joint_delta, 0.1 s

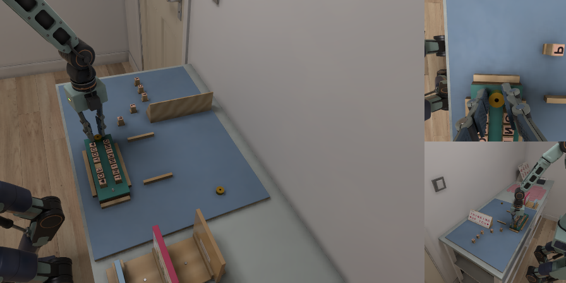R joints 0 21 14 131 -11 29 -85, 378 76 68, 0 -1 -100, 96 29 0, 23. Torso joints 336. Base. Camera 351 -670 781, 37 59 -72, 90 -42 11

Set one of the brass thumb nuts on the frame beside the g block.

R447505439491542498704492 B500500500
